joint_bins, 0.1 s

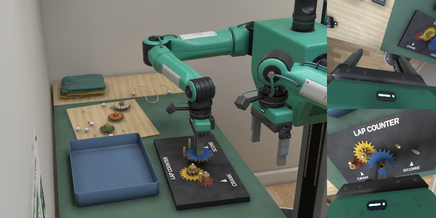R joints 88 8 -92 103 -93 88 -72, 456 90 880, 0 0 -100, -21 -98 -1, 21. L joints 116 81 -92 121 106 -108 42, 419 426 1058, 0 0 -100, 0 -100 0, 110. Torso joints 552. Base. Camera 982 1292 1630, -29 -86 -42, -95 33 -1

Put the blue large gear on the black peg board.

128 128 128 128 127 128 128 0 128 128 128 128 128 128 128 255 128 128 128 128
